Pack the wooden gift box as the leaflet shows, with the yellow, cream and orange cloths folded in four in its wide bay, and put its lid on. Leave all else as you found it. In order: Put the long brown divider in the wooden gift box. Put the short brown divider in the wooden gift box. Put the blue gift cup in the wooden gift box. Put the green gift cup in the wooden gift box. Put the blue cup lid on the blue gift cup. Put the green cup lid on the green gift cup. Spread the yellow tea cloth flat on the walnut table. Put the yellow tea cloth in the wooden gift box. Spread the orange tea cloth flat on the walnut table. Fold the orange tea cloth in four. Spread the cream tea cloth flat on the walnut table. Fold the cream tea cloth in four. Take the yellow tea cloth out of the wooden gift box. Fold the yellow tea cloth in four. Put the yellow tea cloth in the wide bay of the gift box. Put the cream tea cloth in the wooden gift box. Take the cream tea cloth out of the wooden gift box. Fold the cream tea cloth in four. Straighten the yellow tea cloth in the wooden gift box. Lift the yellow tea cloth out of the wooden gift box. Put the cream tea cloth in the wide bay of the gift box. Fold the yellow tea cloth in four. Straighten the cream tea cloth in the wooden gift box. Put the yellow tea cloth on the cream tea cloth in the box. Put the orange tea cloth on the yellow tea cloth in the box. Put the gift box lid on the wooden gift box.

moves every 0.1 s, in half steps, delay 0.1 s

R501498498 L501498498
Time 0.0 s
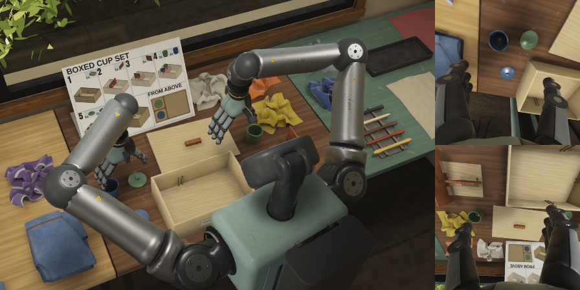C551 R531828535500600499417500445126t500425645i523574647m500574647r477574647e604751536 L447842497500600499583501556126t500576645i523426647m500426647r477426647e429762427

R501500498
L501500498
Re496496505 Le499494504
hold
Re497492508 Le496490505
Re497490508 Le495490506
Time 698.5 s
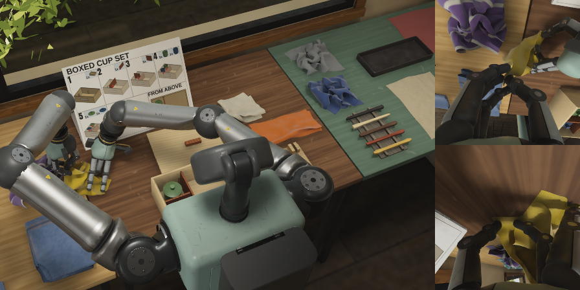C551 R416882531462592490520498402018t500481645i523599633m500517646r477601631e512796510 L402849503498600498588503548000t500504645i523496646m500487647r477503645e401753433

R505508494t500504500m500495500
Rt500505500m500494500
Rm500495500
Rt500505500m500495500
Rt500505500m500495500
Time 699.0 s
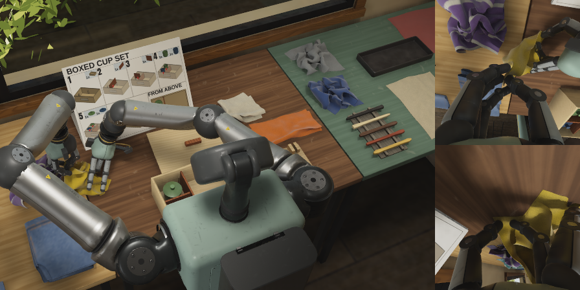C551 R416882531462592490520498402009t500483645i523599633m500510647r477600631e512796510 L402849503498600498588503548000t500504645i523496646m500487647r477503645e401753433

Rt500505500m500495500
Rt500505500m500495500
Rt500506500m500494500
Rm500494500
Rt500506500
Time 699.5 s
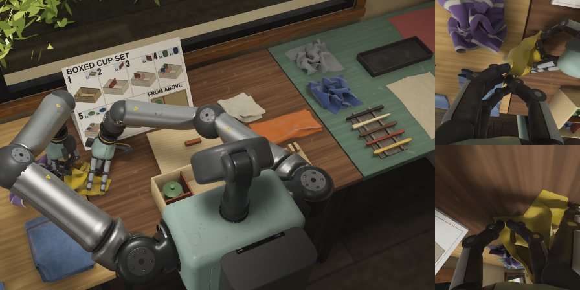C551 R416882531462592490520498402000t500487645i523599633m500504647r477600631e512796510 L402849503498600498588503548000t500504645i523496646m500487647r477503645e401753433

Rt500506499
Rt500507499
Rt500508499
hold
Rt500508499
Rt500508498
Rt500505498m500495498
Rt500507497i500503497m500490495r500502498
Rt500510495i500499500m500485492r500498501
Rt500511495i500496503m500484492r500495504
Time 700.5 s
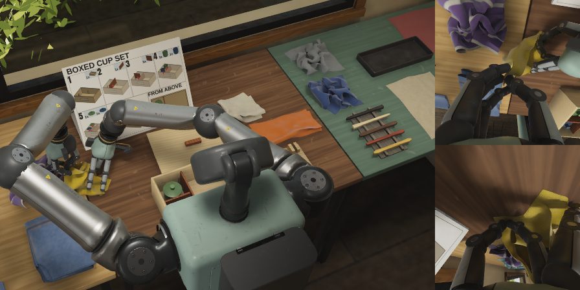C551 R416882531462592490520498402000t500491646i523597634m500503648r477599632e512796510 L402849503498600498588503548000t500504645i523496646m500487647r477503645e401753433

Ri500495504r500493505
Ri500496503r500495504
Ri500498502r500497502
Ri500498501
Rr500499500
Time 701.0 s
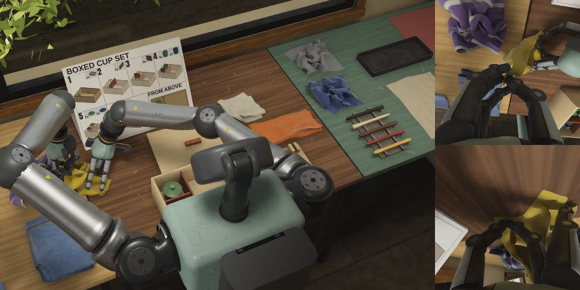C551 R416882531462592490520498402000t500491646i523590640m500503648r477589640e512796510 L402849503498600498588503548000t500504645i523496646m500487647r477503645e401753433

Ri500498501r500498501
Ri500496502r500496502
Ri500495503r500495503
Ri500495503r500495503
R507498491i500495502r500495502
R512488491i500497501
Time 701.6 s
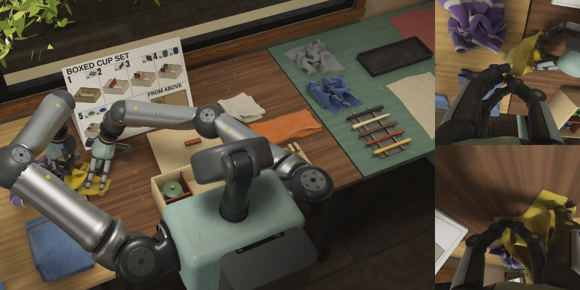C551 R416882530462592490520497402000t500491646i523583643m500503648r477583643e512796511 L402849503498600498588503548000t500504645i523496646m500487647r477503645e401753433

R512476497i500498501r500498501
R513466500i500496502r500496502
R512470497
R510474497i500497501r500497501
R507484498
